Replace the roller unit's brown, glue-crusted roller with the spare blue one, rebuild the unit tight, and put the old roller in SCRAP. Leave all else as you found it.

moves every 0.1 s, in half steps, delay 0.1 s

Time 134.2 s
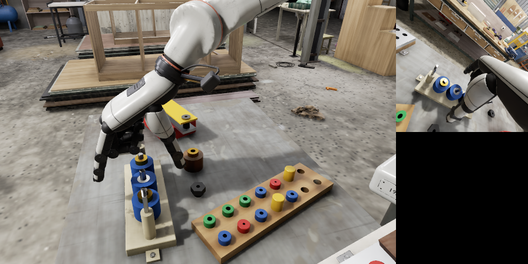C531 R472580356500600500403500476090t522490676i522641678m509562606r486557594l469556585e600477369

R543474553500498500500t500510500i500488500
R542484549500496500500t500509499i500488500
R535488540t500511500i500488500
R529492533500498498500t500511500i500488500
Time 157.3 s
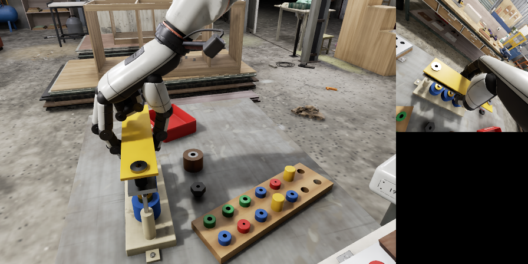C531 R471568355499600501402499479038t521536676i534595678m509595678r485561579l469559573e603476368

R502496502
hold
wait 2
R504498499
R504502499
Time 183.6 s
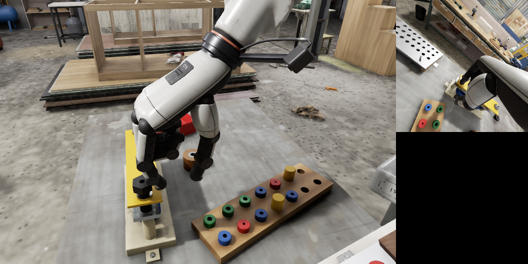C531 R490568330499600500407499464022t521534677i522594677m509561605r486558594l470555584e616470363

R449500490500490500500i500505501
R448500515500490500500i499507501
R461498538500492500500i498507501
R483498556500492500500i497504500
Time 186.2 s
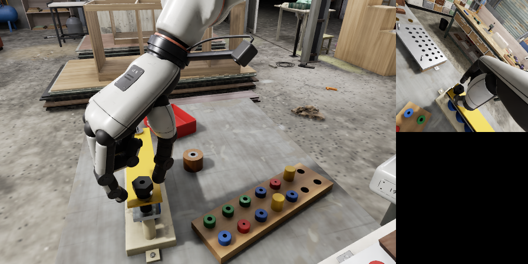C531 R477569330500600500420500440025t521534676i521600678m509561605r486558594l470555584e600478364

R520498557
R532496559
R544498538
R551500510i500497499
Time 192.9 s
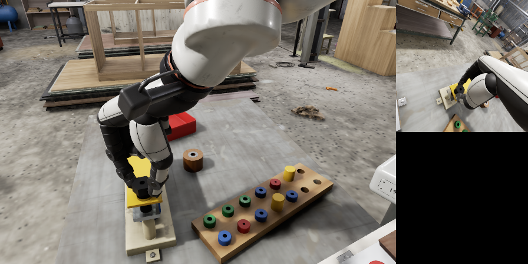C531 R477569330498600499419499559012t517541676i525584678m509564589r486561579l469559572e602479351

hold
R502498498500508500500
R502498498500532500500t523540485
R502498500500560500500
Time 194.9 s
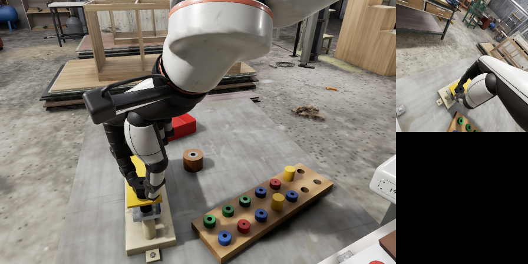C531 R477569331498600500430499572013t520539677i525584678m509564589r486561579l469559572e599481349

hold
R502498502500500500500
hold
hold
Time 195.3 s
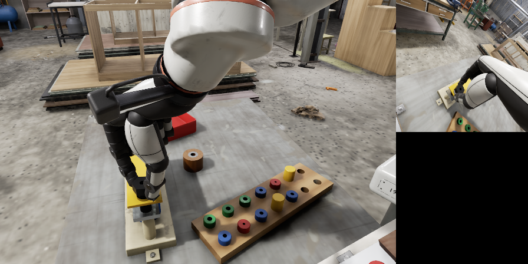C531 R477569331498600500429499570013t521539677i525584678m509564589r486561579l469559572e599481349

hold
Rt518538486i504466485
Rt509517496i501485495
Rt501500500i501500500r501500500l499500500
Rt501499500i502501500
Rt501499500i500502500
Rt501499500i500502500
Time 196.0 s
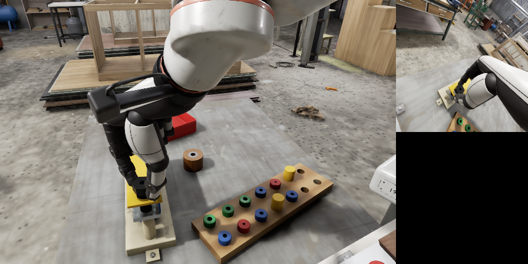C531 R477569331498600500430499571017t520537677i525586679m509564589r487561579l468559572e599481349

Rt501497500i500503500r499500500l501500500
Rt501493499i498512499m500498507r499500504l501500504
Rt501493499i497512499m500497510r499498505l501499505
Rt500498500i497509500m499497511r500497510l502497509
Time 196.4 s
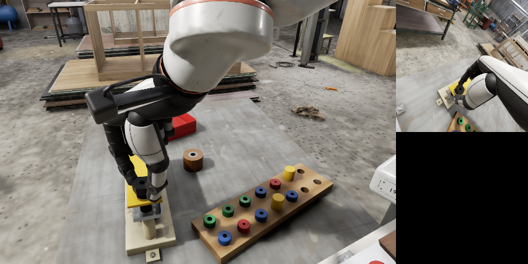C531 R477569331498600500430499572025t521532676i524594678m509563593r486561582l468559574e599481349

Rt500502500i498502500m499500508r500499506l501498505
R502498500500482500500m500500503r500500505
R500498498498446500500t500502500m500500503r500500503l500500502
R500498500498428502500m500500503r500500503
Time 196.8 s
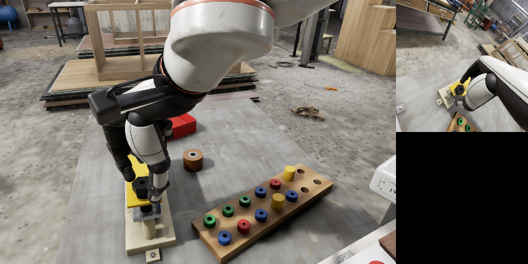C531 R477569330499600500423499563026t522533676i521600678m509561602r486559589l469557580e602479352

R502496500498432502500r500500503l500500502
R502498500498438500500m500501502r500499502l501500502
R500498500498442502500
R500496502498450502500r500499501l501499501
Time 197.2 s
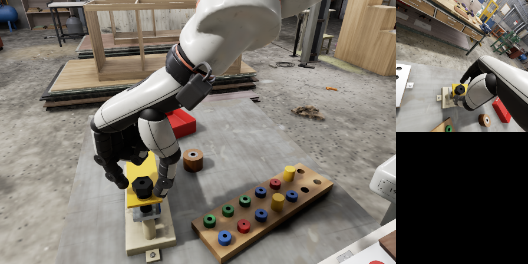C531 R477569330500600499401500517026t522533676i521599678m509561605r486558593l469556583e606475358

R502496502498456502500l500499501
R502498502498458500500
R500498500498458500500
R500498500498456500500
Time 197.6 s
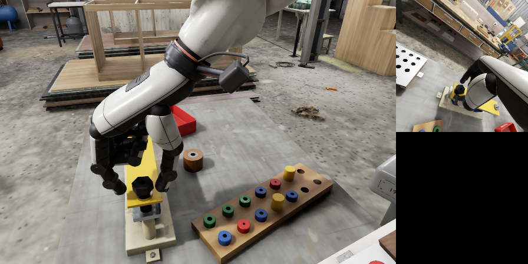C531 R477569330500600499401500483026t522533676i521599678m509562605r486557594l469555584e606475361

R502498502498456500500
R502496500498456500500
R500496500496456501500
R500498500498466500500
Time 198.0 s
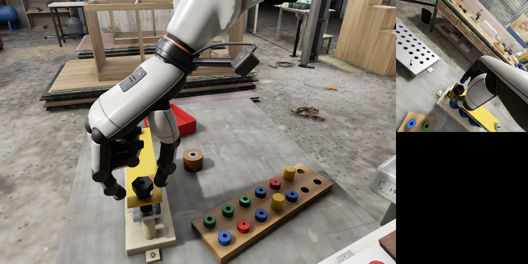C531 R477569329500600499413499451026t522533676i521599678m509562605r486557594l469555584e602477364

R504496501500484500500
R506494501502496500500
hold
hold
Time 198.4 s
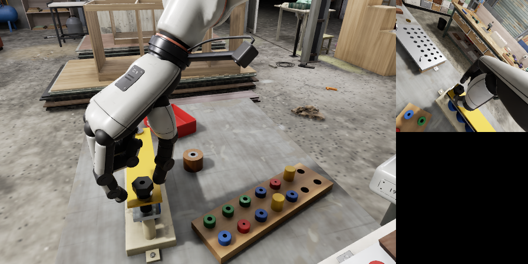C531 R477568330500600500419500441026t522533676i521599678m509562605r486557594l469555584e601477364

hold
hold
R502498502500504500500
R502498502500502500500t500502500i500498500
R504498499500478500500t500504499i500496499l501500500
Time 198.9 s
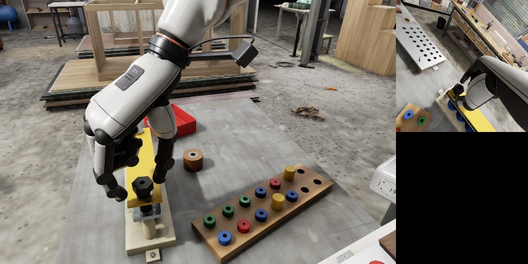C531 R477568330500600500418500443026t522533676i521599678m509562605r486557594l469555584e601477364

R504500499500452500500t500499500i500501500
R502500502500438500500t500504499i500496499
R502498502498434500500t501518496i502482496m500500497r500500497l500501497
R504498499498432498500t503533491i505468490m500499495r500500496l501500496
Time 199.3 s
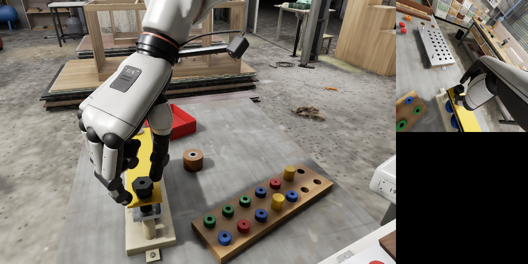C531 R477569329499600500449500414017t522539675i522593677m509562605r486557593l470556584e592484366

R504500499500430498500t503534489i505469489r500500496l501501496
R504500497500432498500t498495501i499508502m500500503r500500503l500500502
R502500500500436498500t496493502i497512503m500500503r500500503
R500500500499450496500t496508499i499497500m500501502r500500502l500500502
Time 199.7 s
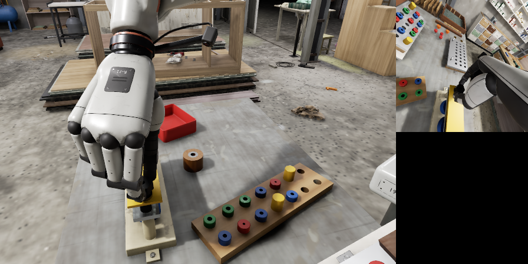C531 R478569329498600500498500400017t523539676i522594678m509561604r486557593l470556583e578498367

R502500500t501526493i503475493m500500496r500501496l500500497
R504498499500496498500t504540486i506461485m500500495r500500496l501501496
R506496499i505468487m500500495r500500496
R506496499500514498500t504537486i505467486m500500495r500500496l501501497
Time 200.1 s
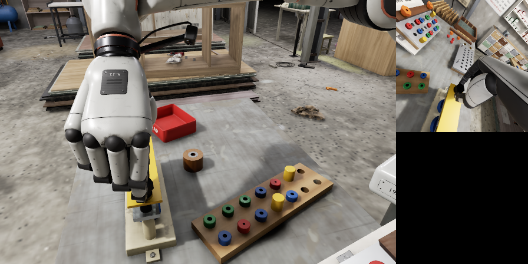C531 R477569330499600500508500400009t521544676i522587676m509561599r486557589l470557580e574504366

R504496499500538498500i506468487m500500496r500500496l501501497
R504496499500554500500m500500496r500501496l500501497
R502496500500566502500t508536487m500500496r500501496l500501497
R500496500500576502500
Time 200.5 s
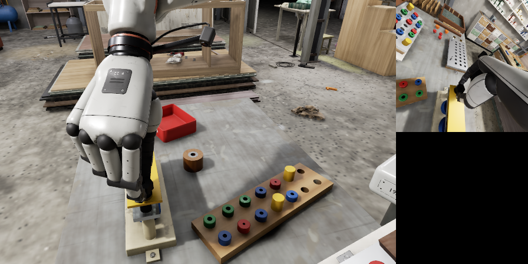C531 R478569329502600500471501404008t514544675i526586677m509562594r486558584l470558576e584491367

R500496502501578504500t514536487m500501496r499501496l500501497
R498496502501570506500t518536487l500501497
R497496505501564504500t523536487m500502498r499501498
R500498502500492500500t527536487m500502499r500502498
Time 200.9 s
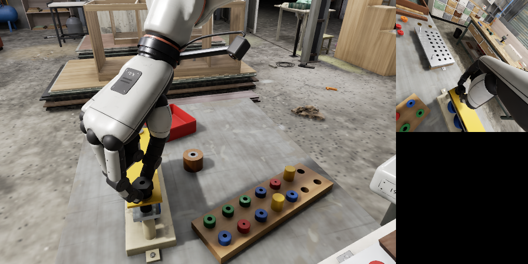C531 R478569328502600499427501432005t503546673i528583676m509563590r486559580l469559573e597480365

Rt532536487
hold
Rt530538486r499501499
hold
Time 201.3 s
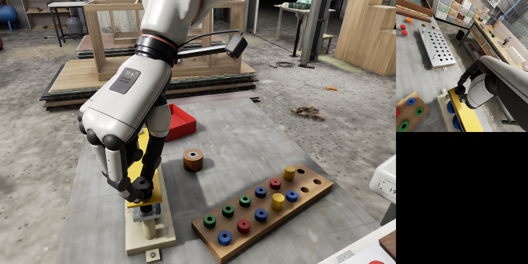C531 R478569329502600499439500421008t507545674i528584677m509564589r485561579l469559572e594482366

Rt522532490i500475490
Rt510512498i499491497r501500500
Rt500499500i500501500
Rt500499500i500501500
Rt501498500i500502500
Rt501498500i500501500
Rt503494500i500505500m500499502r499499501l500499501
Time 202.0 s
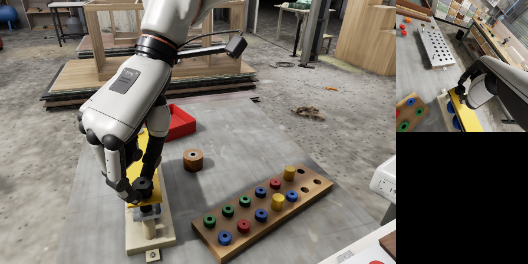C531 R478569329502600499438501422012t506542674i528588677m509564589r487560579l469559572e594482366

Rt509489502i498512501m500499507r499499505l500498505
Rt511492502i496515501m500499508r499498505
Rt510496502i495509501m499500509r500498510l501498508
R504496499t506500501i496501500m499499508l501499505
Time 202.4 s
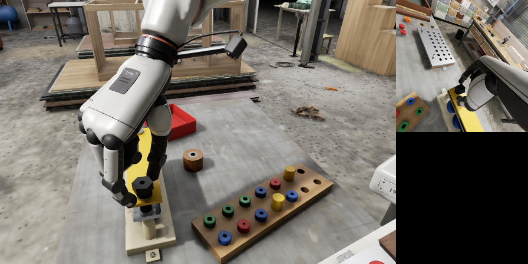C531 R478569329502600499438501422028t516533676i525601678m509563597r486558584l469557577e594482366

R504480499t504501500i498497500m500499507r500499506l500500504
R502462502i499497500r500500503l500500502
R498454513500502500500m500500502r500500503l501500502
R495460524500506500500l501500502
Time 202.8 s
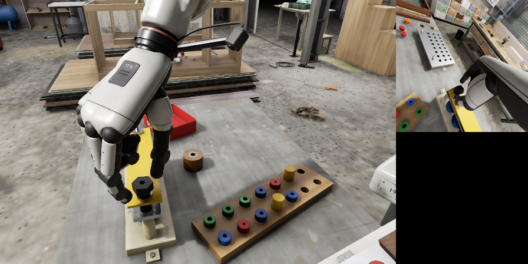C531 R478564329502600499438501422026t521534676i522599678m509562604r486557592l469556582e595481366

R494476530500508500500l501500502
R493490534500508500500m500500501l500499501
R484500554500514500500
R478504576500522500500l500499501
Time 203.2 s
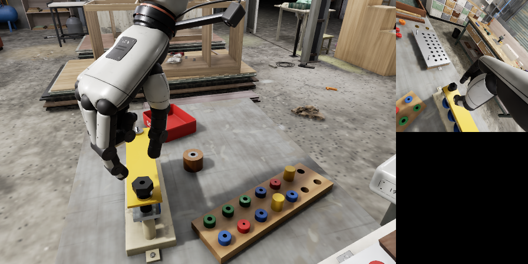C531 R475560337502600499433501426025t521534676i522599678m509562605r486557594l469556584e595481369

R473508591500524500500
R471508598500526502500
R469508602502528502500
R473508601502528502500
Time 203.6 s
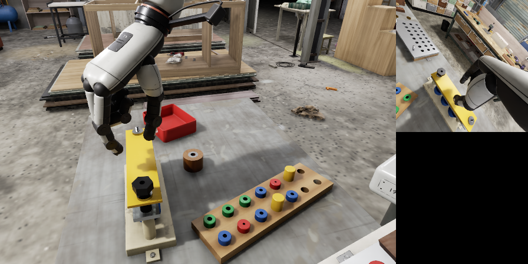C531 R469562357502600499420500440025t521534676i522599678m509562605r486557594l469555585e593483374

R473510597502526502500
R473506591502524502500
R480506573502520502500
R486506552502514502500
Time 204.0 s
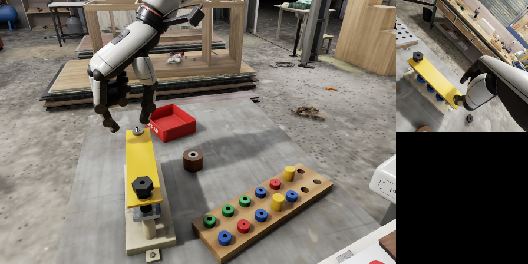C531 R462564378502600499410501457025t521534676i522599678m509562605r486557594l469555585e590486380

R491508536502510502500
R492512532502510502500
R489526545502512502500
R482542563502516502500
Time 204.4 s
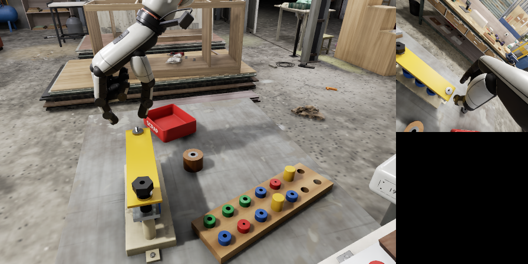C531 R459567387501600499406501465025t521534676i522599678m509562605r486557594l469555585e588489383

R480556573500520502500
R479562576500520502500
R480562573500520502500
R480556565503518504500
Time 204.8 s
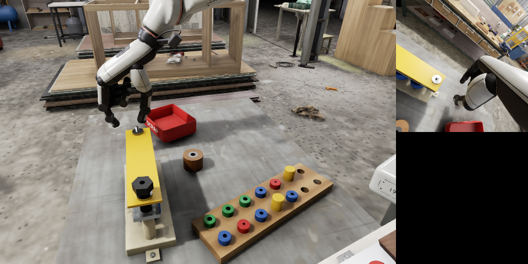C531 R454581403501600499402501479025t521534676i522599678m509562605r486557594l469555585e582496389

R486544552503514504500
R492528532502510502500
R497512517
hold
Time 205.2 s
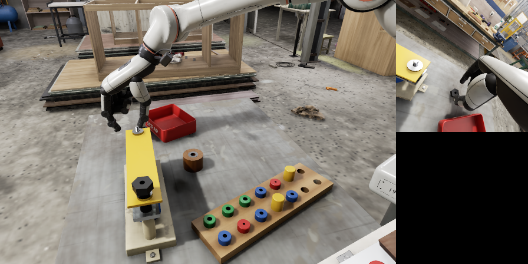C531 R451590413501600500401501489025t521534676i522599678m509562605r486557594l469555585e579501392

hold
hold
hold
hold
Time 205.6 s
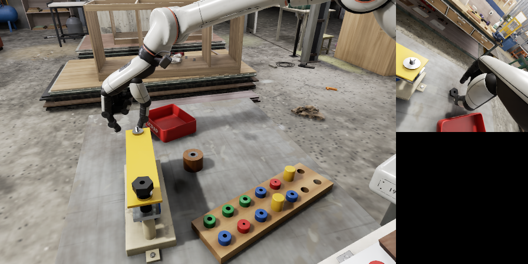C531 R451590414500600500401500489025t521534676i522599678m509562605r486557594l469555585e579501392

R504496497
hold
hold
hold
R504510499t500501500i499498500
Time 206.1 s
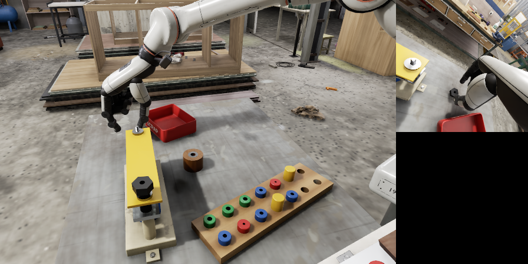C531 R451590413500600500401500489025t521534676i522599678m509562605r486557594l469555585e579501391

R504524499500498500500t501502500i500497499l501500499
R504536501500496500500t501507499i500493498m500500497r500500497l501501497
R504536501498496502500t501500500i500498500m499500500r499500500l501500500
R504530501t500503500i500496500m500500499r500500499l500500499
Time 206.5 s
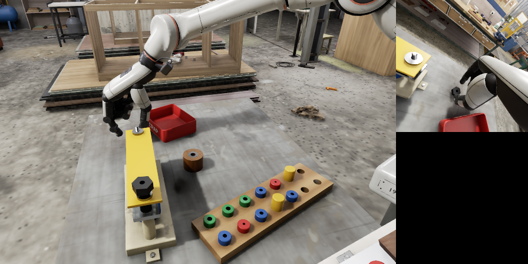C531 R451596414500600500401500487019t522538676i522595677m509562604r486557592l470556583e578503392

R504520499t499498501i499503501m500500502r500500502l500500502
R502508498
Rt500498500r500500501
hold
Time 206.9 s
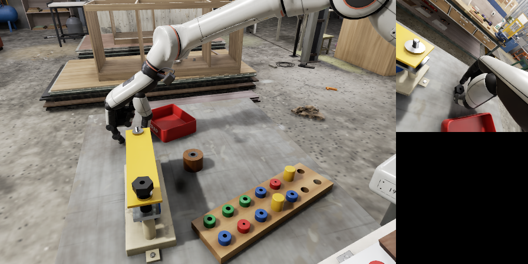C531 R451600413500600500401500486022t521536677i521597678m509561605r486557594l470556585e578504393

Rt500504500i500497500
Rt500505500i500495500
Rt500505500i500495500
Rt500505500i500495500
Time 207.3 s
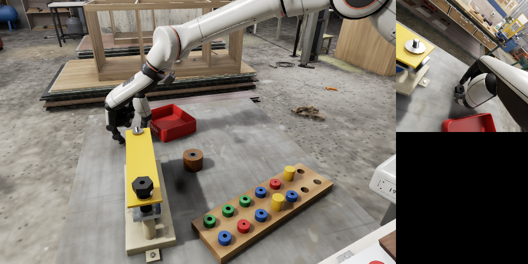C531 R451600413500600500401500486016t521540677i522593678m509562605r486557594l470556585e578504393

Rt500504500i500495500
Rt500504500i500495500
Rt500500499i500498500
Rt501505498i501494498m500500498r500500498l501500498
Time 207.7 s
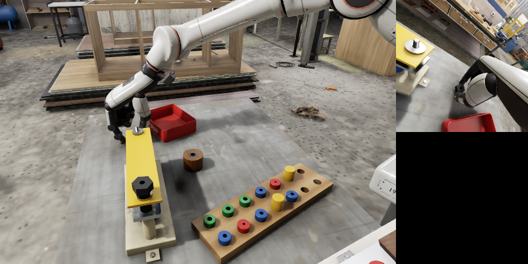C531 R451600413500600500401499486012t521542677i522590679m509562605r486557594l470556585e578504393

Rt501510498i502490497m500499495r500500496l501500496
Rt501513497i502488496r500500496
Rm500500495r500500496l501501496
R502490500t501513497m500500495r500500496l501501496
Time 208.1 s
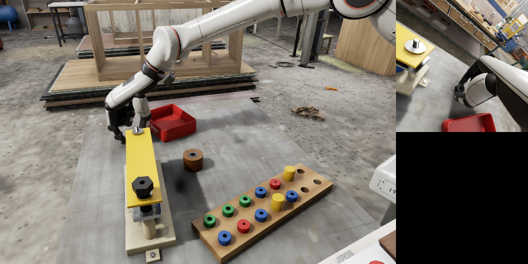C531 R451600413500600500401500486010t522543676i522589678m509561600r486557590l470556581e578504393

R502484500r500500496
R502474502m500500496r500501496l500501497
R504470499t501512497i501488497m500500496r500501496l500501497
R502478500
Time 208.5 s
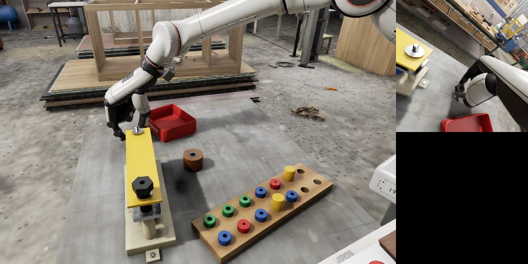C531 R451595414499600500401499486010t522544676i522589678m509561595r486558585l470558576e579502392

Rm500500496r499501496l500501497
hold
Rm500501497r499501497l500501498
R504494499m500502498r500502498
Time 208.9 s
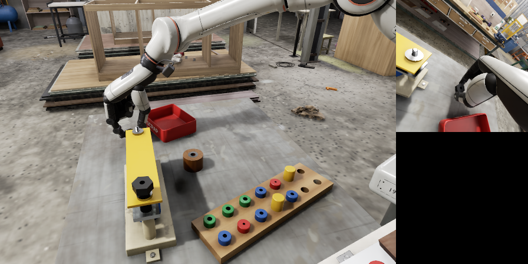C531 R451595414500600500401500486010t522544676i522589678m509562591r486558581l469559573e579502392

R507478493500498500500
R509458484500496500500
R517438464502490500500m500501499r499502499
R525428444500486500500
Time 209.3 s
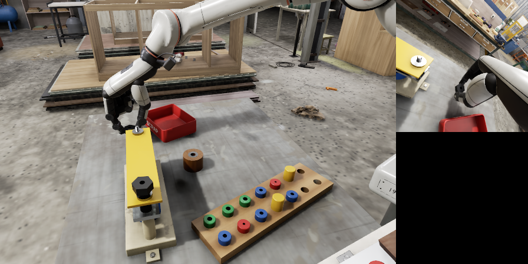C531 R453587409500600500402500482011t522544676i522589678m510564589r486560580l469559573e581498390

R530420435500484500500
R533418430500484498500
R532420428500484498500
R532428428500482498500
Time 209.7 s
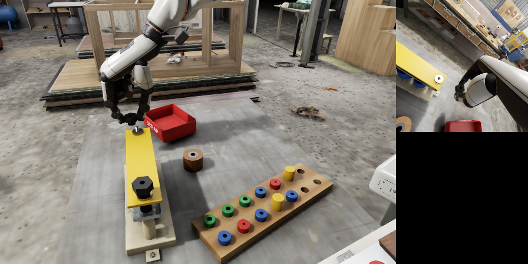C531 R459570395499600500404499471012t522544676i522589678m510564589r485561579l469559573e589487384

R531446431500482498500
R528468437500484498500
R522494455498488498500
R514510477498494498500
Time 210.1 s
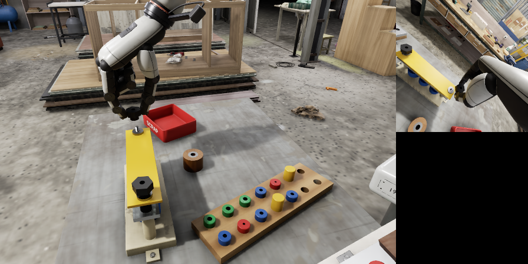C531 R465563382499600501408500460012t522544676i522589678m510564589r485561579l469559573e594483380

R506510491
R504502497
hold
hold
hold
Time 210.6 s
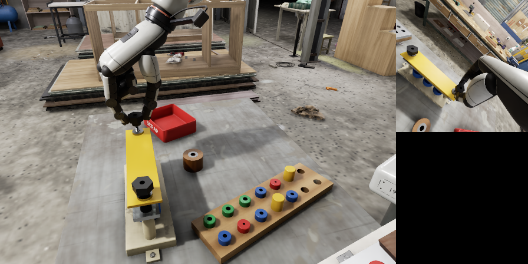C531 R465564381500600500409500459012t522544676i522589678m510564589r485561579l469559573e594483380

R502498500
R502502500
R504504499
R504506499
R504506499
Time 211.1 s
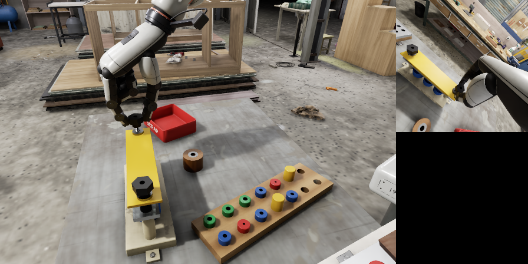C531 R465566381500600500409500459012t522544676i522589678m510564589r485561579l469559573e594483380

R504508499
R502508500
R502504500
hold
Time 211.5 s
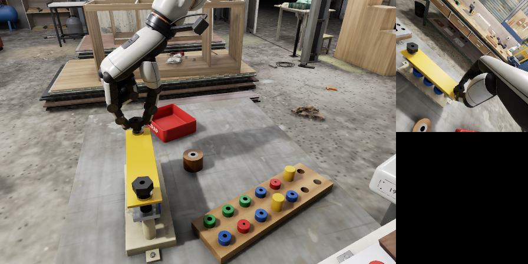C531 R465568381500600500409500459012t522544676i522589678m510564589r485561579l469559573e594483380

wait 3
R504500499
R504500501
hold
hold
R504500499500522500500
R504500499500544500500
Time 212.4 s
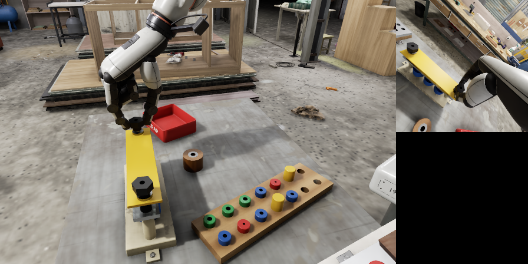C531 R465568381500600500406500466011t521544676i522589678m510564589r485561579l469559573e595482379

R504500499500550500500
R504500499502550500500
R504500497502548500500
R504500497502548500500
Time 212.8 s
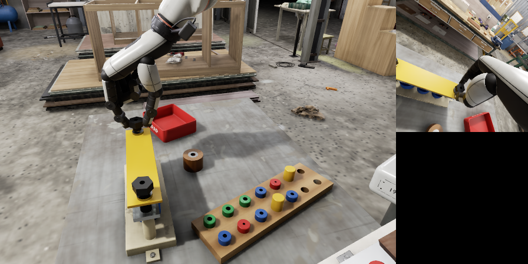C531 R465568380500600499400500503011t521544676i522589678m510564589r485561579l469559573e599479374

R504500497502548500500
R504500497502548500500
R504500497502544500500t501508498i502491498
R502500498502526500500t500502499i500497499
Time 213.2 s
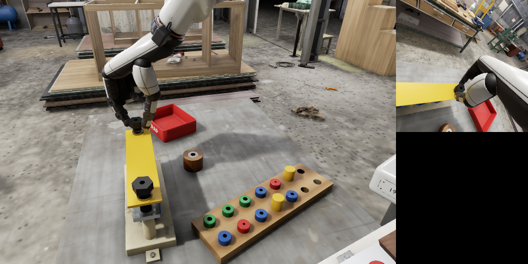C531 R466568381500600499407500537011t521544676i522590678m510564589r485561579l469559573e599478371

Rt500499500i500501500l500500501
Rt501499500l500500501
Rt501498500i500502500l501500500
Rt501498500i500502500l501500500
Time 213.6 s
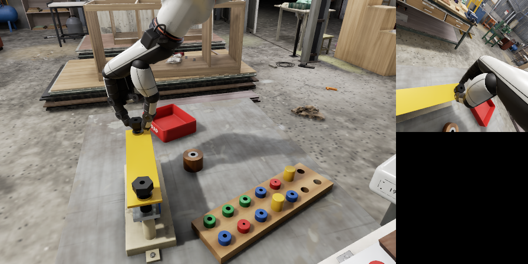C531 R465568380500600500409500540015t521542676i522592678m510564589r485561579l469559573e599479370

Rt501494500i500506500m500500503r500499502l501499502
Rt500493500i499507500m500498507r501496505l500500504
Rt500494500m499499508r501495506l501498507
Rm499500508r500498508l501499504
Rm500500504r500500506l502497505
